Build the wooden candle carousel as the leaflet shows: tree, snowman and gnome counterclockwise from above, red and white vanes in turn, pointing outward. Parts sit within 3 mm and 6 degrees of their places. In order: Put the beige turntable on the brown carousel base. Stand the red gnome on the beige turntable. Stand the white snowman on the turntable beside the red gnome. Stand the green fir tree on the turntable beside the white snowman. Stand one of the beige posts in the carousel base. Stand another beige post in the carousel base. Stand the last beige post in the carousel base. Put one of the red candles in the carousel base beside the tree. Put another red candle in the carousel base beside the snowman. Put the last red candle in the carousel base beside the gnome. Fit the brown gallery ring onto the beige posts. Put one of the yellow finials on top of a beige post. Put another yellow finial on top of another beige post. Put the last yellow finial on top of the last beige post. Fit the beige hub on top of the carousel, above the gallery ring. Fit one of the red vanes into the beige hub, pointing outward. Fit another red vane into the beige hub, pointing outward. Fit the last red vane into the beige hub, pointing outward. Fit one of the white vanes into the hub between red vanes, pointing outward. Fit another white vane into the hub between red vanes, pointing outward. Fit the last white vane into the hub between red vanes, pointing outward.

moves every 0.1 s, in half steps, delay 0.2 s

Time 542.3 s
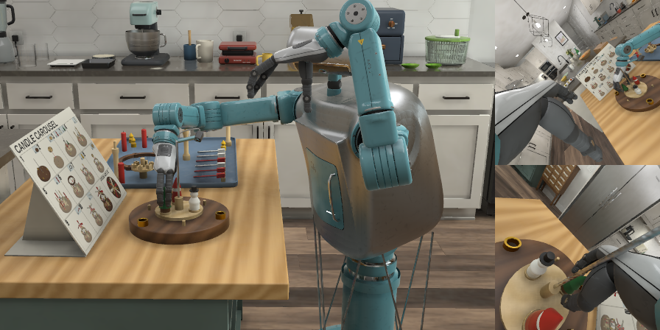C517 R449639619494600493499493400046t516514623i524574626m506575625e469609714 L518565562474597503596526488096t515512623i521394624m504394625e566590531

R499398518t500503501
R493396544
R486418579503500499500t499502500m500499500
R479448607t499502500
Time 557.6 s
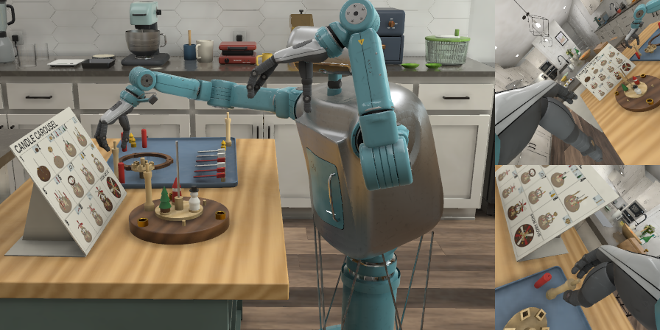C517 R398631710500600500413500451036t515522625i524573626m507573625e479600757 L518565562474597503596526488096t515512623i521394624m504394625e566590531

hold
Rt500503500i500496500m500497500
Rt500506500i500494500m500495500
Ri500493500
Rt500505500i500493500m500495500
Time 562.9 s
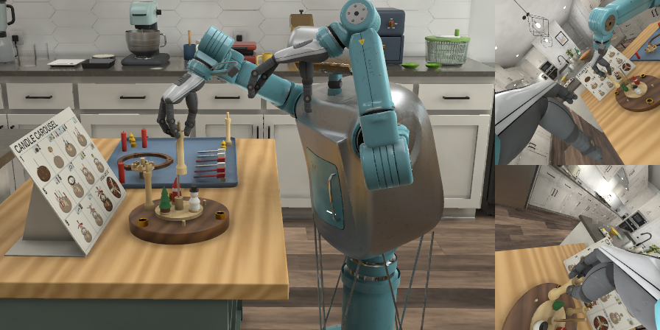C517 R461600605500600500413500451013t515532624i524558626m506563625e481570689 L518566562474597503596526488096t515512623i521394624m504394625e566590531

R499568502
R499552502t502512496
R500536500
R500518500
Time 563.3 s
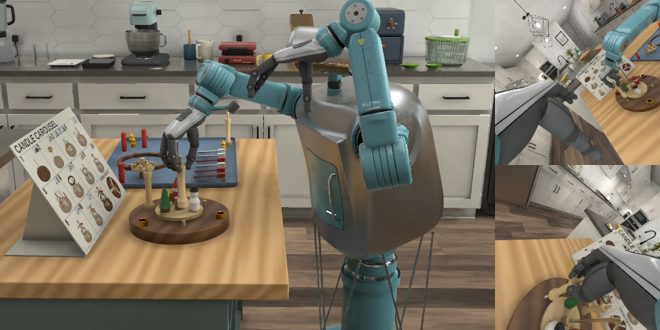C517 R461617605500600500412500452013t515532624i524558626m506563625e477578690 L518565562474597503596526488096t515512623i521394624m504394625e566590531

R500506500
hold
hold
R500500500499500502500
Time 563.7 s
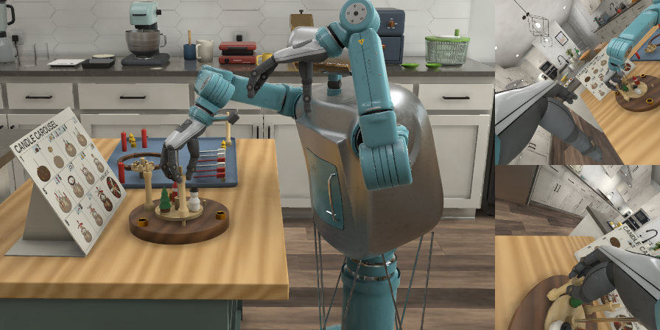C517 R462621605500600500413500452013t515532624i524558626m506563625e477579691 L518565562474597503596526488096t515512623i521394624m504394625e566590531

R503502499496500503500
R504504500494500503500
R502508501495500504500
R500510500
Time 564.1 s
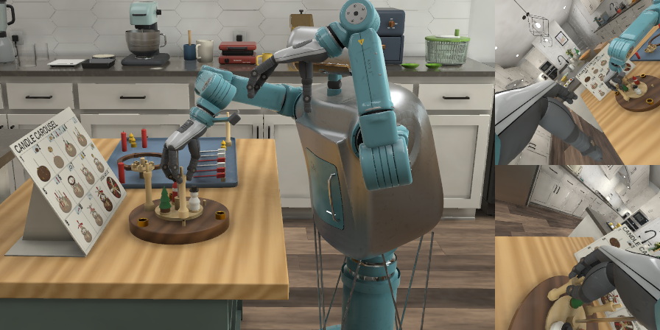C517 R462621605499600498413498452013t515532624i524558626m506563625e477579691 L518565562474597503596526488096t515512623i521394624m504394625e566590531

R500512500
R500512500
R500510500
R500510500
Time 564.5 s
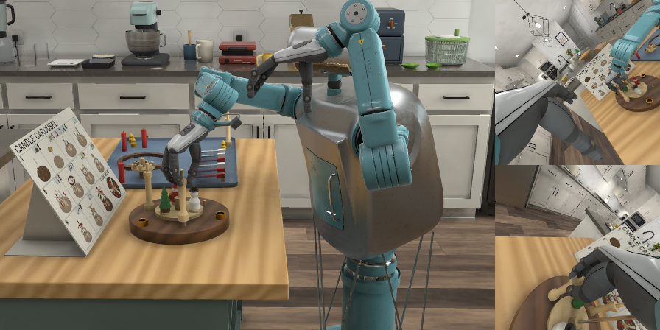C517 R462623605498600497413496452013t515532624i524558626m506563625e476580692 L518565562474597503596526488096t515512623i521394624m504394625e566590531

R500510500
R500510500
R500512500
R500512500
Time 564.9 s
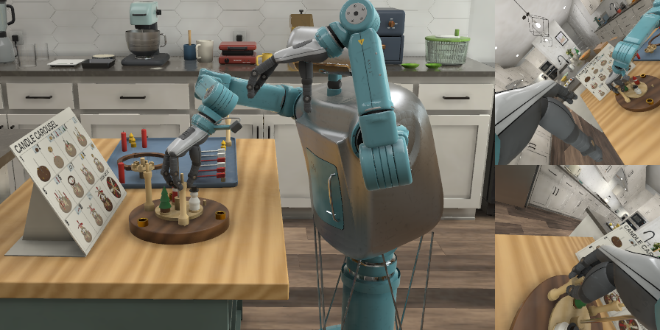C517 R462626605497600497413496451013t515532624i524558626m506563625e475582692 L518565562474597503596526488096t515512623i521394624m504394625e566590531

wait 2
Rt501509498i499495498m500495498
Rt500503499i500498499m500498499
Rt500499500i500501500m500501500
Rt500499500i500502500m500501500
Rt500499500i500502500m500502500
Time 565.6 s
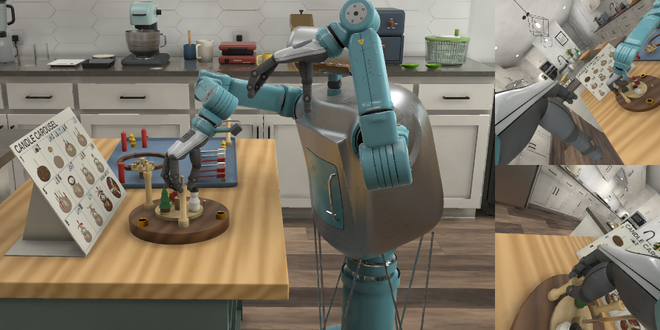C517 R462627605498600496413496452014t515532624i524558625m506563625e475583692 L518565562474597503596526488096t515512623i521394624m504394625e566590531

Rt500498500i500503500m500502500
Rt500494500i500507500m500506500
Rt500491500i499512500m500509500
Rt500493500m500506500
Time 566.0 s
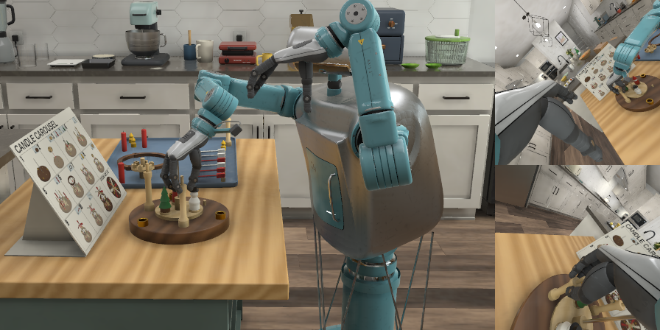C517 R462627605498600497413496452020t515529624i524562626m506566625e475583692 L518565562474597503596526488096t515512623i521394624m504394625e566590531

Rm500502500
Ri500501500
hold
R500496500
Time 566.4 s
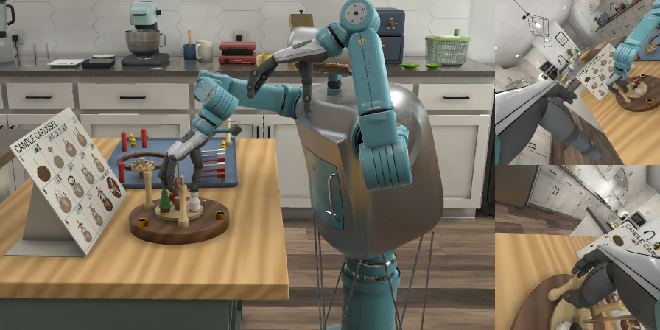C517 R462627605498600497413496452036t515521624i524573626m506572625e475583692 L518565562474597503596526488096t515512623i521394624m504394625e566590531

R500474500
R500448500
R502420501
R499400506e518446501
R490396534
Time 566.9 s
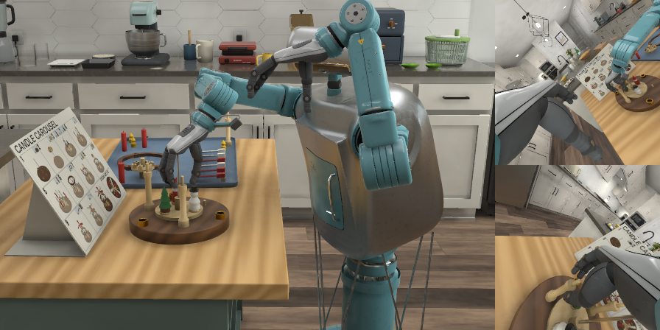C517 R462620605497600497413496452036t514521624i524572626m506572625e477578692 L518565562474597503596526488096t515512623i521394624m504394625e566590531

R481408567
R469440600
R462470621501500498500
R460494629e484510619
